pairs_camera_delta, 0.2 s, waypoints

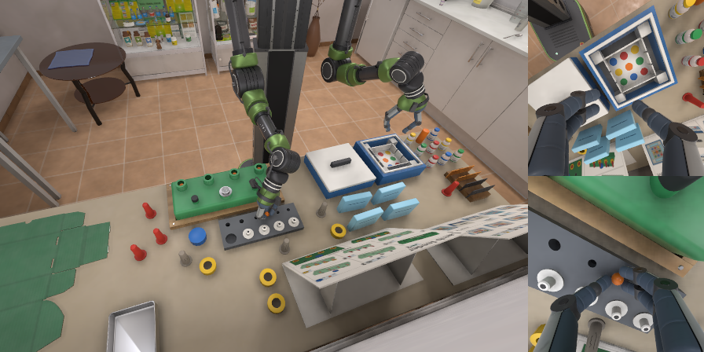R 10 135 892, -4 63 78, 63 -59 51, 11, tips 0 -15 145, 12 13 147, -12 14 147. L 508 -183 941, -4 63 78, 96 24 -15, 44, tips 0 31 145, 12 -30 147, -12 -30 147. Base. Camera 814, 4 -63 -78

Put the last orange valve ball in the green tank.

R: position x=+0 y=+1 z=+0 rotation rx=+0.0 ry=+0.0 rz=-0.1 grip=-11 thumb thumb_x=+0 thumb_y=+1 thumb_z=+0 index index_x=+0 index_y=+0 index_z=-1 middle middle_x=+0 middle_y=-5 middle_z=+0 | L: position x=+0 y=+0 z=+0 grip=+1 thumb thumb_x=+0 thumb_y=+0 thumb_z=+0 index index_x=+0 index_y=+0 index_z=+0 middle middle_x=+0 middle_y=+0 middle_z=+0 | base forward=+0 left=+0 turn_left=+0.0
